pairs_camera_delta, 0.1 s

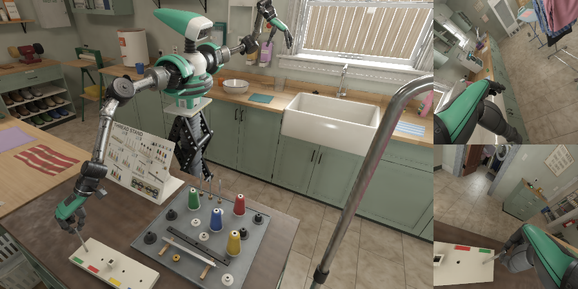R -483 291 801, -5 87 48, -73 30 -61, 0, tips 15 36 124, 16 54 126, 6 44 66, -10 39 59, -20 38 54. L 339 -546 1290, 0 84 54, -91 -23 35, 96, tips 15 12 123, 21 -106 124, 4 -106 125, -13 -107 122, -28 -104 102. Base. Camera 826, 1 -84 -53

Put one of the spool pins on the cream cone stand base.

R: position x=+0 y=+2 z=+1 rotation rx=+0.1 ry=+0.0 rz=+0.0 grip=+1 thumb thumb_x=+0 thumb_y=-1 thumb_z=+0 index index_x=+0 index_y=+0 index_z=+0 middle middle_x=+0 middle_y=+0 middle_z=+0 ring ring_x=+0 ring_y=+0 ring_z=+0 little little_x=+0 little_y=+0 little_z=+1 | L: position x=+0 y=+0 z=-1 | base forward=+0 left=+0 turn_left=+0.0
